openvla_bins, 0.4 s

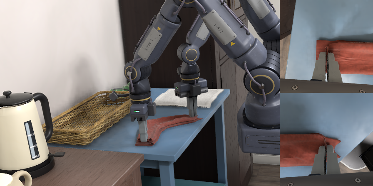R 193 73 1703, 10 96 26, 92 -19 35, 2. L 14 143 1509, 9 96 26, 22 -27 94, 3. Base. Camera 1337, -10 -96 -26

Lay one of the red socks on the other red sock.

128 128 129 128 128 128 51 128 128 128 128 128 128 51 128 128 128
